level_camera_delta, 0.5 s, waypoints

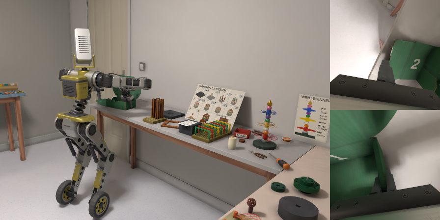R -291 595 2434, 24 89 38, 85 -1 -53, 9. L -619 579 2635, 12 99 -7, 84 -14 -52, 0. Base. Camera 620, 1 25 97, 100 -4 0

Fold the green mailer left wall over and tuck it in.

R500507500500500500497 L520472488497500496500 B500500500
